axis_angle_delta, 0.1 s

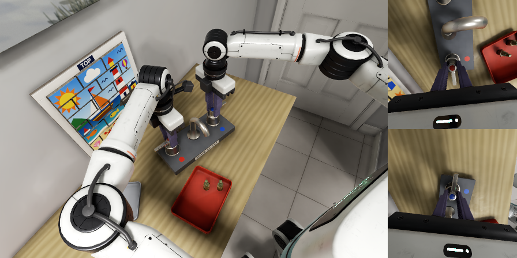R 573 -17 89, 1 1 -100, -99 -12 -1, 25. L 551 172 89, 2 0 -100, -99 -13 -2, 25. Base. Camera 174 281 660, 52 -28 -81, -54 -84 -6

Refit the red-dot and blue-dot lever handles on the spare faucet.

right position: 0.0 0.0 -2.6; rotation: -0.27 0.95 0.13 1.2; gripper: 0.0
left position: 0.0 0.1 -2.6; rotation: 0.02 0.99 -0.12 1.2; gripper: 0.0
base: 0.0 0.0 0.0
